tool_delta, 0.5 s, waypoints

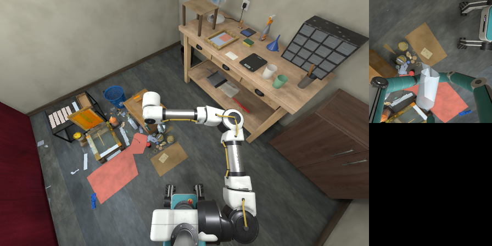R -159 802 377, -1 100 0, -50 0 -87, 48, tips 0 -7 200, 6 4 200, -66 39 200. Base. Head 0 62. Camera 1767, -1 89 46, 100 1 0

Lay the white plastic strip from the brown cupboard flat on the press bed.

R497502500501501500498t500501500i499499500m500500500 B481636603 E501500
